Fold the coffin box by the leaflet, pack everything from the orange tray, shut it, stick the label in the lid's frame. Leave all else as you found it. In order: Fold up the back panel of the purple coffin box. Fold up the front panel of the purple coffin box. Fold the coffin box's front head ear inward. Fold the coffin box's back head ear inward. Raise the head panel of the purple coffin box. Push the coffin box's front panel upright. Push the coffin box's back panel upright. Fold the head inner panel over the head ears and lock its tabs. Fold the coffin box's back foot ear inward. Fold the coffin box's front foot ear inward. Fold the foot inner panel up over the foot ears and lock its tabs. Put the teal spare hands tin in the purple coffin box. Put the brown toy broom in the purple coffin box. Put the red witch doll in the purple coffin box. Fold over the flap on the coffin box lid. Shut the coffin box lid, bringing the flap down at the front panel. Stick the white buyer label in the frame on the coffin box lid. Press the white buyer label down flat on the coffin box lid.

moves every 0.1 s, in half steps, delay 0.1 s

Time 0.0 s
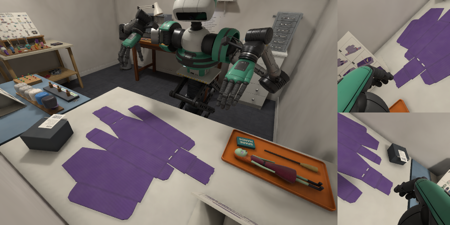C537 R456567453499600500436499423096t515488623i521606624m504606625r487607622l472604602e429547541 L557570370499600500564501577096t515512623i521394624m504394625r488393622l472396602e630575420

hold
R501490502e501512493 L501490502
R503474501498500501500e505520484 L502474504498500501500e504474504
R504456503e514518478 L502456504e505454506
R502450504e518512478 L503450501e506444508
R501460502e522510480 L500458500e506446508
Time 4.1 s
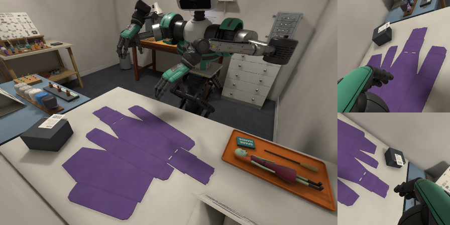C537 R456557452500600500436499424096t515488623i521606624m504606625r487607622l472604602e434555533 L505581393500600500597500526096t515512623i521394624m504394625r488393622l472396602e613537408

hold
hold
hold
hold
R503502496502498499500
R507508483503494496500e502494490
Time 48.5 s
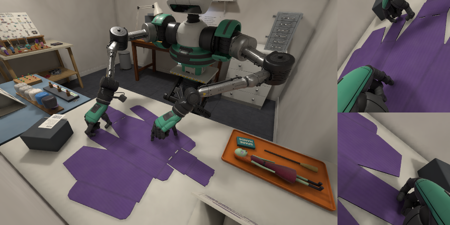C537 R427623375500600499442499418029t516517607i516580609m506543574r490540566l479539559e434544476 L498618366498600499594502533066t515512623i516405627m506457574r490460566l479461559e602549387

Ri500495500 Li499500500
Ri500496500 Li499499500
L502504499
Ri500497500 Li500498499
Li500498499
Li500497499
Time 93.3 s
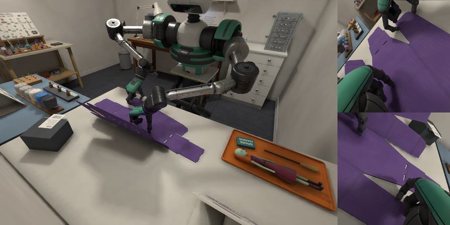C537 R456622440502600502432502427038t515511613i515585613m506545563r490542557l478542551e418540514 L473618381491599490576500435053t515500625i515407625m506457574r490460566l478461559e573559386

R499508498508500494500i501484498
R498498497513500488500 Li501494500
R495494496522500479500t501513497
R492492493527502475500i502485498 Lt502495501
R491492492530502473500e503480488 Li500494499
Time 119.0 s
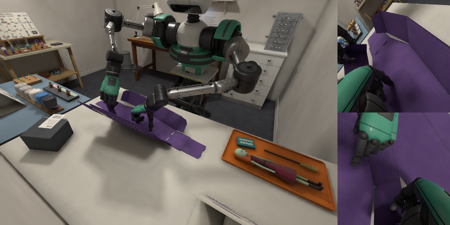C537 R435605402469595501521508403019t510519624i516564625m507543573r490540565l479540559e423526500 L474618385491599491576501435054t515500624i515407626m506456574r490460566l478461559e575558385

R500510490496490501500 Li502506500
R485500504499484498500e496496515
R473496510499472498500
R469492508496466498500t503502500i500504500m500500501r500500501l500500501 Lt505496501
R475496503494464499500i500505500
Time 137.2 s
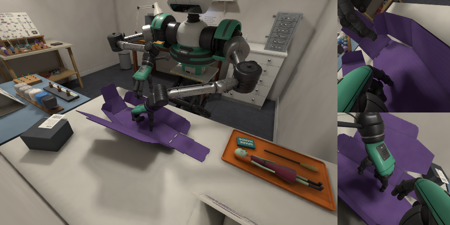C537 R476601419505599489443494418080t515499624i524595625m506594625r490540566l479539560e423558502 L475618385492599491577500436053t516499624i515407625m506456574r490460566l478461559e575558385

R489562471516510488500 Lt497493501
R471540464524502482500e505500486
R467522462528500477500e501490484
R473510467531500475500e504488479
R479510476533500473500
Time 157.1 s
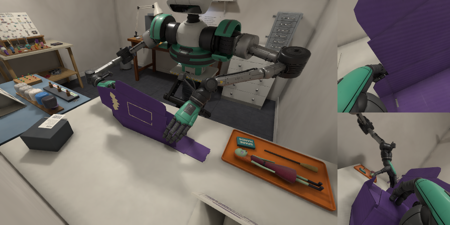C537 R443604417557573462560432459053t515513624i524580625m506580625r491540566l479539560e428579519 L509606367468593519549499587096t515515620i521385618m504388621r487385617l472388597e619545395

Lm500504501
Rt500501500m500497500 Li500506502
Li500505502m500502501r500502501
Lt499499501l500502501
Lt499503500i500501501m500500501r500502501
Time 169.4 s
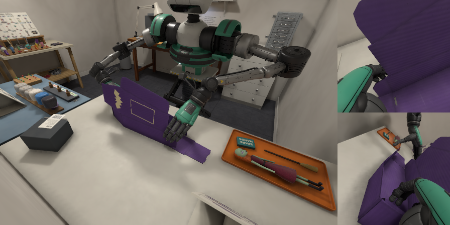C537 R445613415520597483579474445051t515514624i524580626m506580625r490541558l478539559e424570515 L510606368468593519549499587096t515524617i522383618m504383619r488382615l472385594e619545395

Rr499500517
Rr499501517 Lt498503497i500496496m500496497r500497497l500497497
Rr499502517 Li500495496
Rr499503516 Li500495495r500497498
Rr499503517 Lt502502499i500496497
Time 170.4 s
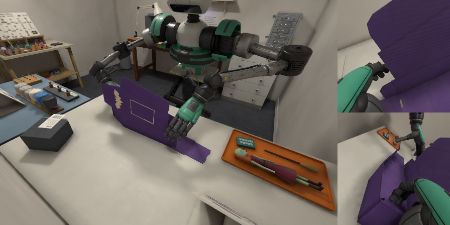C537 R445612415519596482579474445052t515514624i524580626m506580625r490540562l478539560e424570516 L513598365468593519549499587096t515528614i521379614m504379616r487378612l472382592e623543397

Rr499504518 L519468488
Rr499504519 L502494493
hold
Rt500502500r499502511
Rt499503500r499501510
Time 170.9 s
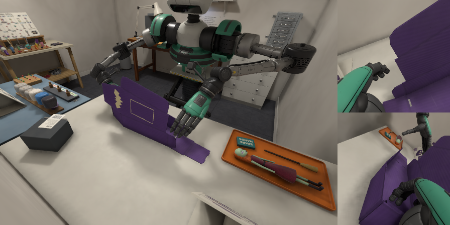C537 R446614415519597484580475445054t515511624i524581626m506580625r489543572l479539560e424571515 L516594364468593519549499587096t515528614i521379614m504379616r487378612l472382592e625542399

Rr500501509
Rt500503500r500500508 L496504495
Rt500503500r500499507 L495506496
Rt500504500r500498506
Rr500498506
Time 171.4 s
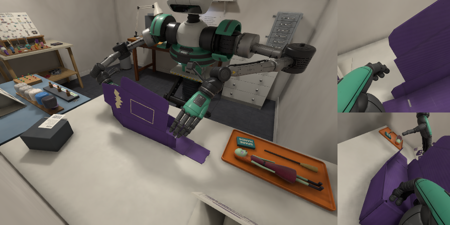C537 R446614415519597484580475445054t515512624i524581626m506580625r490543571l479539559e424571515 L516594363468593519549499587096t515528614i521379614m504379616r487378612l472382592e625542399

Rr500498505 L498502497
Rt500505500r500497505
Rr500497504
Rr500497504 Lt500499500i499501501m500503501
Rt500506500r500497504 Lt500496503i497505504m500526503r500511505l500503503
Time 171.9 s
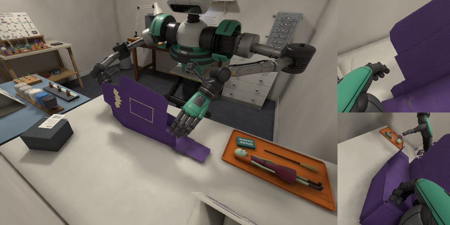C537 R446615415519597485580476445054t515512624i524581626m506580625r490541569l479539559e424571514 L516594363468593519549499587096t515527614i521380615m504381617r487378612l472382592e625542399

Rr500497504 Lt500490506i495510507m501560489r500552501l501526514
Rr500497503 Lt500487508i495513508m502569466r502577474l505564506
Rt500507499r500497502 Lt501489506i497511506m502548461r502564453l507574475
Rr500497502 Lr503531458l506551457
Lt500497501m501505489l503517462
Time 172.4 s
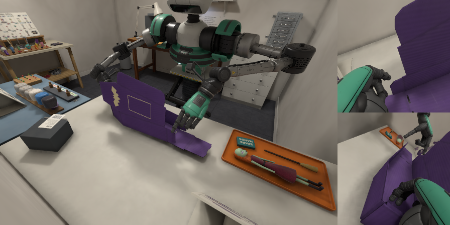C537 R446615415519597485580476445054t515512624i524581626m506580625r490539567l479539559e424571514 L516594363468593519549499587075t516514623i516394624m506454582r489459576l478461577e625543399

Rt500507500r501498502 Lm500502493r501501495l500500485
Rt500507500 Lr500500498l500499495
Lr500500495l500500498
Rt500508500r500499503
Lr500500498
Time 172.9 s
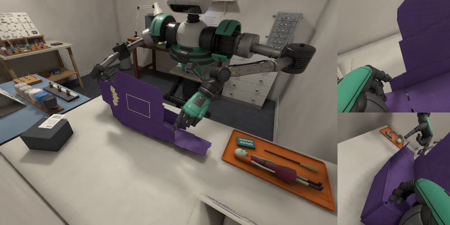C537 R446615415520597486580476445053t515512624i524581626m506580625r490539566l479539559e424571514 L516594363468593519549499587071t515512623i516396624m506456575r490460567l478461560e625542399

Lr500500499
Rt499509500r500500503
hold
hold
hold
Rt500508499r499499503
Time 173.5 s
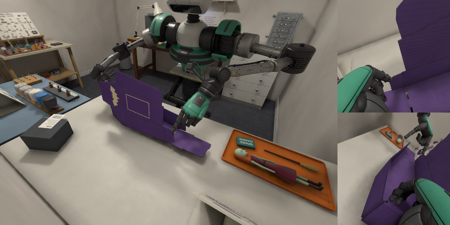C537 R446615415520597486580476445052t515513625i524581626m506580625r490540566l479539559e425571514 L516594363468593519549499587071t515512623i516396624m506456575r490460566l478461560e625542399

hold
hold
Rr500499502
Rt500505500
Rt500504500
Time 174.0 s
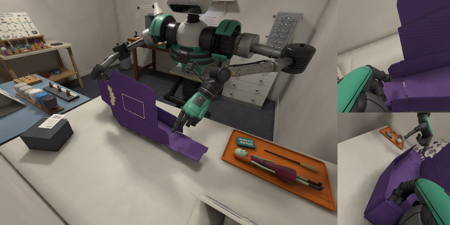C537 R446616415520597486580475445050t515516624i524581626m506580625r490540566l479539559e425571514 L516595363468593519549499587071t515512623i516396624m506456575r490460566l478461560e625542399

hold
Rt500503500
Lt500497501i500501500
Rt501502500 L499498498499510498500t500490501i500506501
L499494498498524497500i500510501
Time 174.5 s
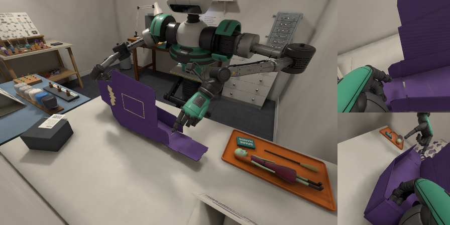C537 R446616415520597486580475445050t515515624i524581626m506580625r490540566l479539559e425571514 L516594363469593519551499586066t515509624i516400626m506456575r490460566l478461560e625542399

L498490497495536496500i499502500
Rt500501499r501499502 L498490497494540495500t499496500
L498490497494540495500i500501499e488488491
Rt500501500 L497490500494540495500t500488501i500508501m500500499r500500499l501499499e488488491
Rt500501500 L497488500494540495500t500499500i500500499e488494491
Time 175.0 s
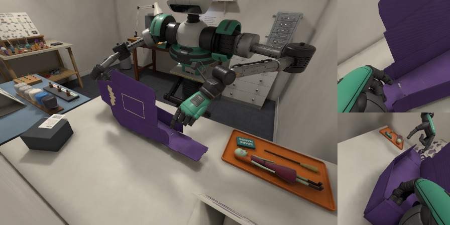C537 R446616414520597486580475445051t515515624i524581626m506580625r491540566l479539559e425571514 L516592363480595523576501565052t515499624i515407626m506456574r490460566l479461560e623541397

Rt500501500 L498492501495542494500t500496500i500503500
L497492502494542495500t500505500i500498499
Rt500500501r500499503 L492492506492540496500t500503500r500500501
L490494510490538497500m500500501
L487496512489540498500
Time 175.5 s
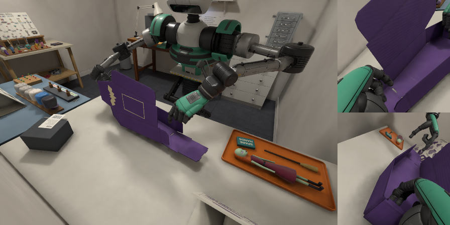C537 R446616414521597486580475445052t515514625i524581626m506580625r490540566l479539559e425571514 L515590364492598521595500532053t515500624i515407625m506456574r490460566l479460559e619541394

Rr499499503 L485496514487540500500
Rt500500499 L482496516487538500500
L480498520487538500500
L480500523486538501500
L478500521486538501500
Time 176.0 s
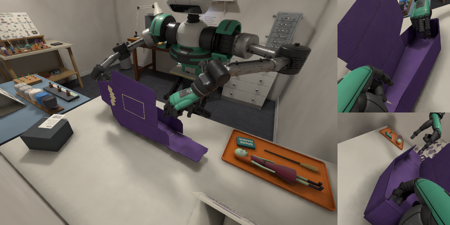C537 R446616415520597486580475445052t515514624i524581626m506580625r490540566l478539559e425571514 L511589368498599511600502502053t515500624i515407625m506456575r490460566l479460559e613541391

L478502524486536501500
L475502523486536501500e473496487
Rr501500503 L474502525486538501500e470494487
L469502525487538502500
L463502527487538502500
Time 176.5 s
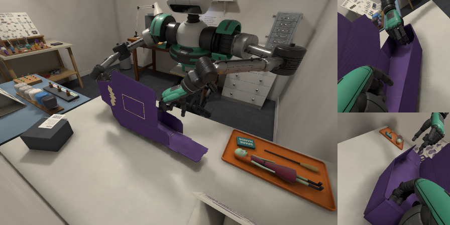C537 R446616414520597486580475445052t515514624i524581626m506580625r490540566l479539559e425571514 L505590373499600499595501470053t515500624i515407625m506456575r490460566l479460559e607541388

L449506533488538504500
L434510539490538503500
L419518545491538504500
Rr500499504 L409522548492536506500e411508484
L412540543494528505500
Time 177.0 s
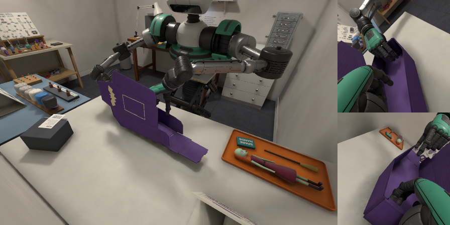C537 R446616414521597486580475445052t515514624i524581626m506580625r490541566l479539559e425571514 L487593383494599491580500440053t515500624i515407625m506456575r490460566l479460559e590543384

Rr500498504 L425564533497518502500
L444588522498510501500
R500508503 L457598512
L473588507e469536505
L487566502e484524505
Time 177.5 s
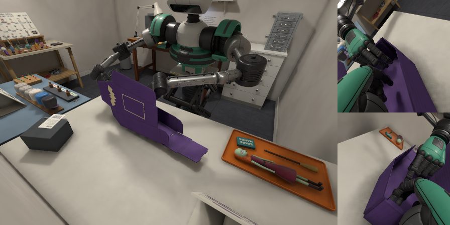C537 R446616414520597486580475446053t515513624i524581626m506580625r490540566l479539559e425571514 L473614388492599490574499433054t515500624i515407625m506456575r490460566l479460559e574552384

Rr499498503 L496546501e495516504
L500540500e498518504
L501532502e500514503
hold
Rt500505501 L502526499500500497500
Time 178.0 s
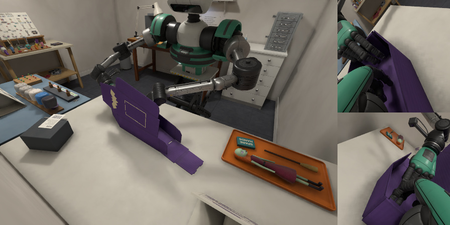C537 R446616415520597486580476446055t515510624i524581626m506580625r489541567l478539560e425571513 L473618388490599490575500433054t514501624i514407625m506456575r490460566l479460559e574554385

Lt502499500
Rt500506500r501497502
R494508502500504497500t500502500i500497500m500497500r501499500
R492498503502518496500t500501500i500495500m500495500r501499499 Lt502498501i501498501
R491488504500528497500t500500499i500495500 Lt503497501i502498501
R491484504502524499500t501500500i500494500m500495500
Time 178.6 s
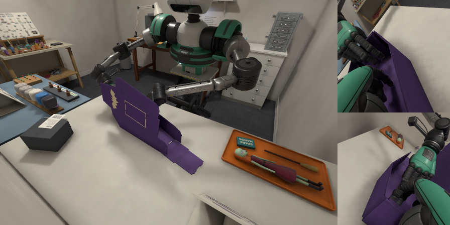C537 R446615415519597486575477438052t515510625i524576626m506576625r490541567l478539560e424570517 L472618388490599490575500433055t514501624i514405626m506456575r490460566l479460559e573554385

R490486503i500494500m500495500r500499499
R491490502i500493499m500495500 Lt502492501i501507501m500500499r500500499
R491494502501502502500t500501500i500493499m500495500 Lt501483501i501516502m500500497r500500497l500500498
R492496503i500498500m500495500 Lt502474500i502526501
R492496503503500500500m500495500 Lm500500497r500500497l500500497
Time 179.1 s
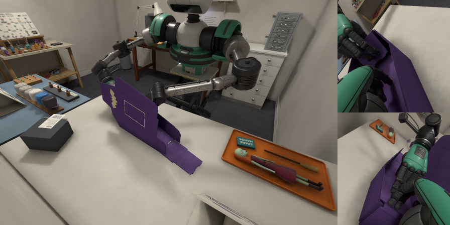C537 R445612416516598486572478434044t515510624i524569625m506569625r490540567l478539559e423569519 L472618388491599490575500433052t513498625i514406626m506456572r490460564l479460558e573554385

R491498502503500500500i500501500m500495500 Lt503473499i503527500m500500497r500500497
R493500500t500510500i499495499m500497499r500500499 Lt503483499i502521499m500500497r500500497l501500498
R493502500502500503500r500500498l500500499 Lt503494499i502511499m500500497r500500497l501499498
R491502502t500510499i500494499m500496498r500500497l501500498 Lt502503500i501504499m501500497r500500497l500499498
R490502503t500507499i500494499m500495499 Lt502508501i501499500m501500497l500500498
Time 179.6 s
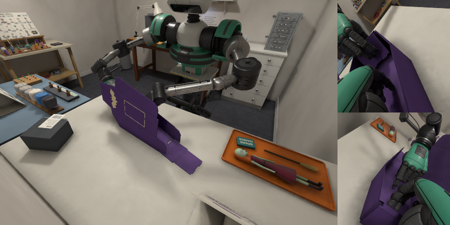C537 R444611417515598488573481434033t515518625i523566625m506566625r490541566l478539559e423568519 L472618389490599490575501433029t513482624i514419626m506456568r490460560l479460555e573554385

R490502503498500497500i500494499m500494499r500500498 Lt502510501i501495500m500500497r500499498l500500498
R491502504t500506499i499494499m500495499l500501499 Lt502512500i501494500m500499498l500499499
R491502504496502495500t500506499i499494499m500495499r500500499 Lt502514500i501493500m500499500r499498500
R491502502498502494500t500506499m500495499r500500499 Lt502515500i501492500m500500502r499499502l500500502
R493502500498500494500t500506499i500494499m500495499l500500499 Li501491500m500501504r500500503l500501503
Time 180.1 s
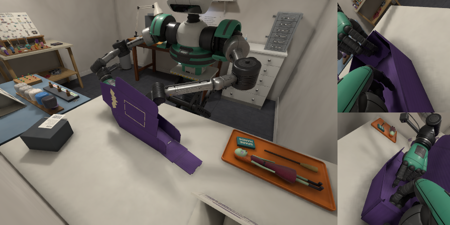C537 R443611418516598486572478435020t515526623i523561625m506561624r490541563l479540557e423568521 L472618388490599490575501433034t513486624i515418626m507455565r490459558l479459553e573554385

R494502499496500495500t500507499i500493499m500494499r500500499 Lt502511500m500501504r500500503
R496500498496500495500t500508499i500493499m499494499r500500499 Lt502511500m500500503r500500503l501501502
R494500499494500492500t501509498i499493498m499493498r500500499 Li500491500m500500502r500500502l501501502
R494500499490500490500t501511498i499492498m499493498r500500499l501500499 Lm500500502
R494500499489502488500t501513497i498491498m500492497r500500499 Lm500500502r500500501
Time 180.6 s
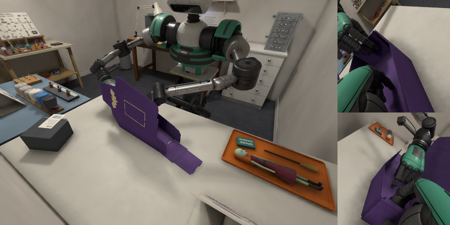C537 R442611418522596481571471436013t516529623i524557625m506557625r490541562l478540556e424570522 L472618388490599490575501433040t514492624i514417626m507456571r490459563l479461557e574554385

R494500499492502489500t501514496i498490497m500491496e500502510 Lr500500501l500500501
R496500498495500494500t501517495i498489496m500490495r500500499 Li501491500
R496500498t501518495i498488496m499489496l500501499 Lm500500501r500500501l500500501
Rt501519494m499488495r500501499
Lt501504500
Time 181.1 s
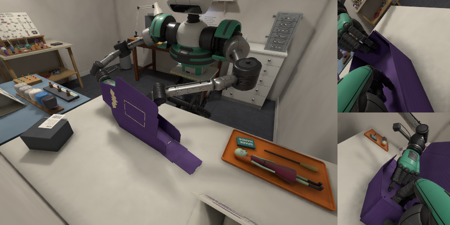C537 R442611418526594477569465437011t516530624i524555626m506555626r490541560l479541554e424570524 L473618388490599490575501433044t514495624i514416626m506456573r490459564l479461558e574554385

Rt502521493i497487495m499488494r500501499
R496500498498500497500t502522492r500500499l500500499
R496500498495500494500t502523492i497486494m499487493
R494498499494500492500t502525491r500500499
R496496498494500492500i497485493m499486492
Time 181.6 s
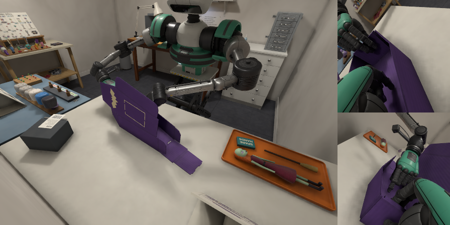C537 R442611418530592474568461438010t516530624i524555626m507555626r490542559l478541553e424571524 L473618388490599490575501434046t515497624i514416626m506456573r490459564l479461558e574554385

R496496498495500494500t502526490i497485493r500501499
Rt503527490i497484493m499486492l500500499
Rt503528489m500486492
Rt503529488r500500499
hold
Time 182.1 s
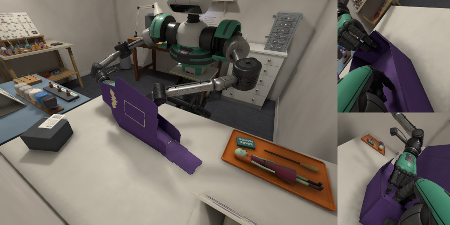C537 R442611418531591473567458439007t516531624i525552625m505552625r490542558l478541553e424572525 L473618388490599490575501433046t515497624i514416626m506456573r490459564l479461558e574554385

Rt503531487i495485493m500487492l501501499
Rt503531486m500487492r499500499
Rt504532485i495485492m501486491
Rt504533484i495485492r500501499
R499498498
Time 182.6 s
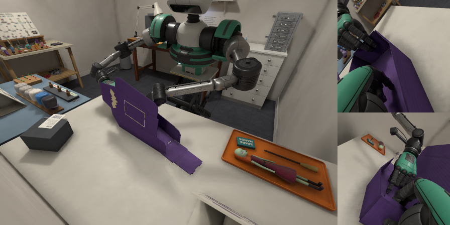C537 R442611418531591473567459439005t516532623i524551624m507551624r490543557l479542552e424571524 L472618388490599490575501433046t515497624i515416626m506456573r490459564l479461558e574554385

Rt503534484i494484492r500501499l500500499
hold
hold
hold
R500498500500500500500
R502504499510498510500
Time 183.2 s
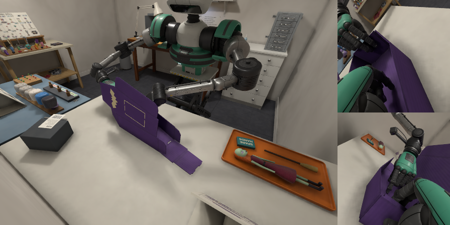C537 R442611418531591473567459439005t517532623i526551624m507551624r490543556l478542551e424571525 L472618388490599490575501433046t515497624i515416626m506456573r490459564l479461558e574554385

R503512498520498520500
R503520498526498528500
R503526498526500528500
R500526500519500518500i493483491
hold
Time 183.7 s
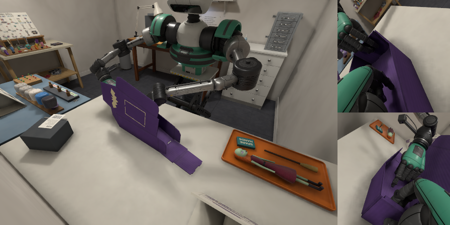C537 R442612418512599489573483434003t516532623i525551624m506551623r490543556l478542551e422567519 L473618388490599490575501434046t514497624i514416626m506456573r490459564l479461558e574554385

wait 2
Rt504532485i498484492
Rt502517494i499491496m499493496
R497524500503500500500t500499500i499500500m500499500
R497526500504500502500i499501500m500501500
R497526500t500498500i500501500m500501500
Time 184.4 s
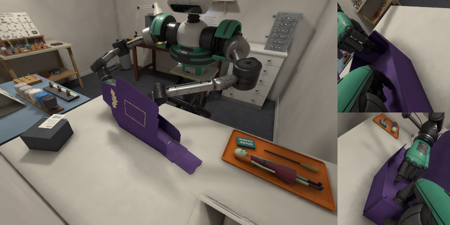C537 R442612418511599489573485434007t516531623i521553625m507552624r490544555l478542550e422567519 L473618388490599490575501434046t514497624i514416626m506456573r490459564l479461558e574555385

R497526500506500501500t500499500i500502500m500502500
Rt500498500i500503500m500503500
R497526502507500500500t500496501i501509501m500509501r500497504l501498502
R497526502t499495501i502509500m500509501r500497508l501498505
Rt499497501i502508500m500508501r500496510l500499504
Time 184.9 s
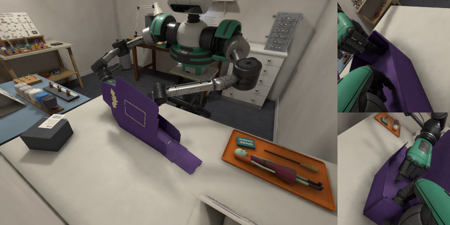C537 R442613418509599490574487434016t516528623i522559625m507559624r490542555l478541551e422567519 L473618388490599490575501434046t514497624i514416626m506456573r490459564l479461558e574555385

Rt500501501i501504500r500499513l500499506
R496528501506500498500t500503501i501502501r500500512
R497530500r500501512l501499504
Rt500502500
Rt500498500i500503500m500503501r500501511 L502524499t501502500i501491500
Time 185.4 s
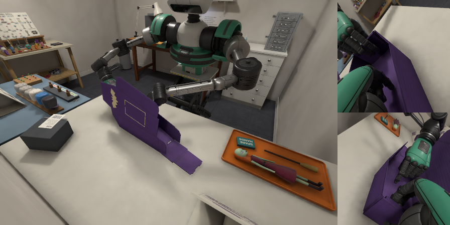C537 R442612418508599489573486433021t515528625i524565626m507564625r491538562l479539559e422567519 L473618388489599490575501434046t514497624i514416626m506456573r490459564l479461558e574555385

Rt500496500i500505500m500506501r499502511 L502508499t501505500i501488500m500500501r500500501l500500501
L503484498t501511500i501483500
Rt500497500m500503500r499503511l500500501 L507450492500502497500t501513499i502482498m500500501r500501501
Rr499504512 L514416485499504498500t500510499i501489498m500500501e518458494
L522404483500502497500e525452494
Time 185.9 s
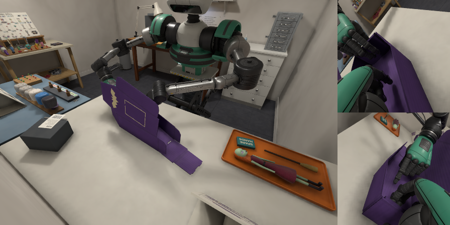C537 R442612418508599489573486433031t515524625i524570626m507570626r490539564l478539560e422566519 L475609388491599490574500433069t515510624i515396624m506456574r490460566l479461559e576551384

R501530502512498499500r499505512 L525404484502494496500e529454496
R505518496518498507500 L520428490506482495500e530466497
R506504495524498512500 L512450496508470494500
R500498503521498512500r500503509 L510476500510464493500
R485496516r500502506 L507484500509462496500
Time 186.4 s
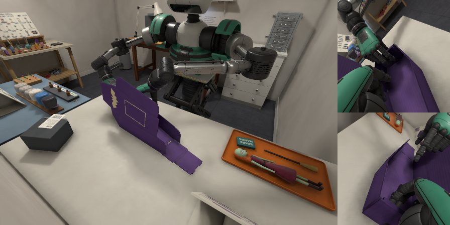C537 R442611418502600497574497433031t515524625i524570626m507570626r489542572l478539560e422564515 L480593386495600493583500443071t515512623i515395624m506456574r490460566l479461559e583542383

R462494533r500500501 L506490498510462497500
R443494545r501498500 L505492496512462496500
R429498552r501499497e494482542 L504496492513462498500
R425502553r501496496 L503502490513464498500
R423500554r500498493 L505504486513464498500e514490502
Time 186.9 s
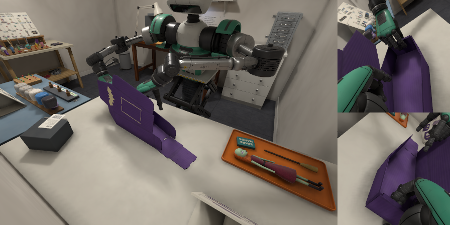C537 R428609428501600500574500433031t515524625i524570626m507570626r490542573l479539560e420561524 L481591385499600503597502476071t515512623i515395624m506456574r490460566l479461559e588540384

R425500553r500499494 L504502489516464498500
R423500554r500500495 L504500489516464498500
R428500551 L504502489514464499500
R449490535 L505502486513464498500
R475474516 L506502488513464498500
